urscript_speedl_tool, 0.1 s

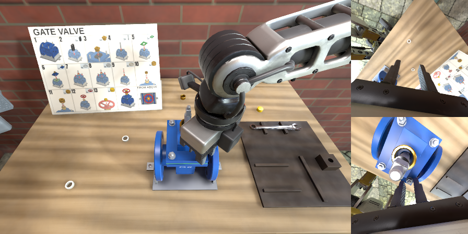R 63 316 176, 0 100 0, 72 0 69, 20. L -284 202 183, 0 100 0, -50 0 87, 43. Base. Head 0 49. Camera 475, 0 75 66, 100 0 0

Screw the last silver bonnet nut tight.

speedl(in_tool([-0.003, 0.008, -0.001, 0.00, 0.00, -2.04]), a=5) # right
rq_move(209) # right
speedl(in_tool([0.000, 0.000, 0.000, 0.00, 0.00, 0.00]), a=5) # left
rq_move(156) # left
set_base([0.000, 0.000, 0.00])
set_head([0.00, 0.00])
